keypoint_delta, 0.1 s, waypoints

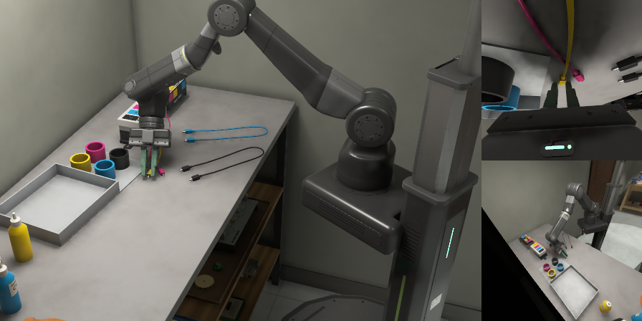R -250 951 1439, -4 79 -61, 100 0 -6, 15. Base. Camera 1810, 0 53 85, 100 -1 0

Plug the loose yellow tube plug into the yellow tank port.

R497500507495499500504500499 B500500500
